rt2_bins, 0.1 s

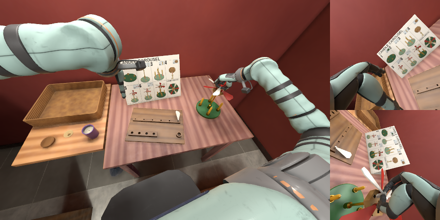R 451 -489 207, 13 -18 -97, 86 51 3, 0, tips 15 31 90, 16 45 92, 5 38 53. L 467 -2 335, 0 0 -100, -100 0 0, 81, tips 13 10 103, 18 -89 104, 3 -90 105. Camera 130 -30 604, 55 -24 -80, -35 -94 4

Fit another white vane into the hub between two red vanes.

0 129 128 126 129 130 126 255 128 128 128 128 128 128 128 128 128 128 128 128 128 128 128 0 128 128 128 128 128 128 128 128 128
